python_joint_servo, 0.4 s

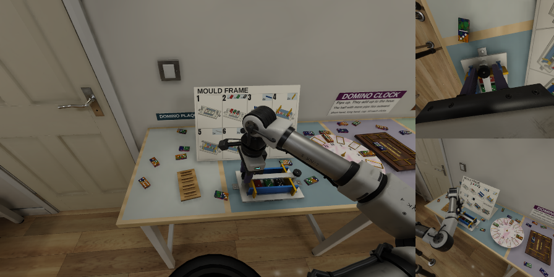R joints 77 93 -79 127 -81 96 -52, 606 -85 921, 1 0 -100, 98 22 1, 33. Torso joints 586. Base. Head 6 41. Camera 254 8 1386, 75 8 -66, 10 -99 0
arm.servo_j([1.347, 1.630, -1.373, 2.225, -1.406, 1.681, -0.901])
arm.gripper.move(0.033)
torso.move(0.586)
base.move(0.000, 0.000, 0.000)
head.move(0.101, 0.722)

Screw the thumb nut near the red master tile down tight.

arm.servo_j([1.342, 1.611, -1.362, 2.222, -1.411, 1.702, -1.721])
